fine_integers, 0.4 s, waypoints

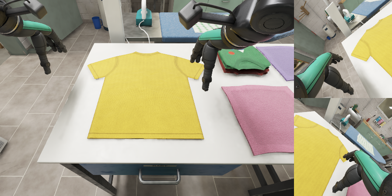R 442 -144 1038, 0 0 -100, 100 2 0, 96, tips 15 -10 124, 21 104 125, 4 105 125, -12 104 122, -28 103 103. L 526 292 1021, 0 0 -100, -100 1 0, 96, tips 15 10 124, 21 -104 125, 4 -105 125, -12 -104 122, -28 -103 103. Base. Head 0 42. Camera 141 0 1281, 64 0 -76, 0 -100 0
44179,-14377,103794,-22015,-22405,5,9600,1498,-971,12380,2107,10387,12485,395,10488,12529,-1249,10433,12169,-2818,10298,10304,52559,29152,102058,22123,-22287,-9,9600,1512,970,12381,2108,-10389,12484,399,-10478,12526,-1250,-10426,12162,-2816,-10303,10302,0,0,0,-18,7336

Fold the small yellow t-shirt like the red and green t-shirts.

42732,-10871,103210,-20366,-23909,4,8386,1501,-385,12430,2103,9932,12537,396,9918,12527,-1247,9885,12169,-2811,9852,10588,53409,28572,101365,21047,-23306,-38,8278,1509,344,12406,2104,-9653,12507,400,-9911,12525,-1248,-9784,12162,-2809,-9856,10586,-1,-4,1,-26,7336
